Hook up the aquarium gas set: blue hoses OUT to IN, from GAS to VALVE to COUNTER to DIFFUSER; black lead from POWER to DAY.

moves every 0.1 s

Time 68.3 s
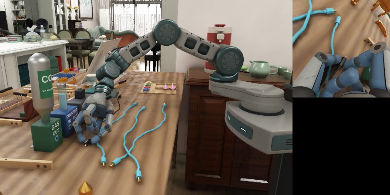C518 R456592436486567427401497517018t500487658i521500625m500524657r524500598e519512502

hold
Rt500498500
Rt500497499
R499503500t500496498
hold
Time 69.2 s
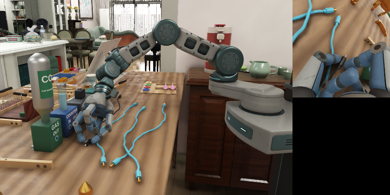C518 R456591437486567428401497517020t500485658i521500625m500524658r524500598e519512502

Rt500506501
Rt500505501
Rt500502500m500500499
Rt500498499m500494500
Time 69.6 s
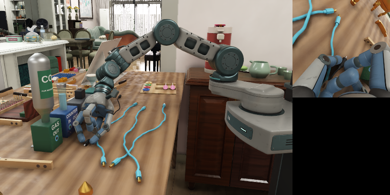C518 R456591437486567427401498517015t500490659i521500625m500524658r524500598e519512502

Rt500491499
Rm500494500
Rt500492499m500494500
Rt500494499m500494500
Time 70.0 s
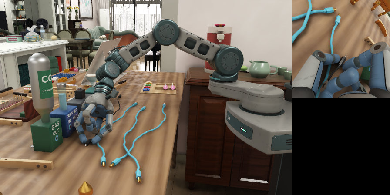C518 R456592437486567428401497517016t500482657i521500625m500517658r524500598e519512502

Rt500498500m500493500
Rt500504501
Rt500506501m500493499
Rm500491497
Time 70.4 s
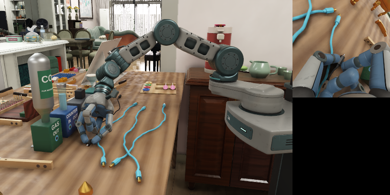C518 R456591437486567428401497517009t500484658i521500625m500512659r524500598e519512502

Rt500506500m500489495
Rt500508499m500487493
Rt500510498
Rt500511496
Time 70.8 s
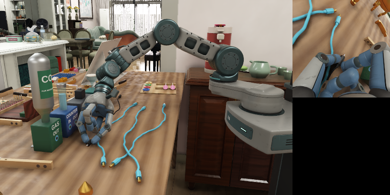C518 R456591437486567427401498517007t500485660i521500625m500511659r524500598e519512502

Rt500512494
R499501499t500511492
R499499499t500507494
R499494500t500505494
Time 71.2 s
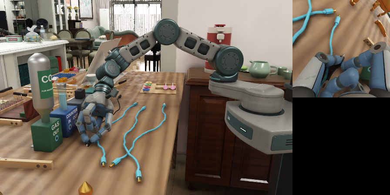C518 R456590436486567428401497517001t500489656i521500625m500509658r524500598e519511502

R500487500t500504495m500487493
R500484500t500495504m500501499
R500485500t500496504
R500490500t500498503m500502501
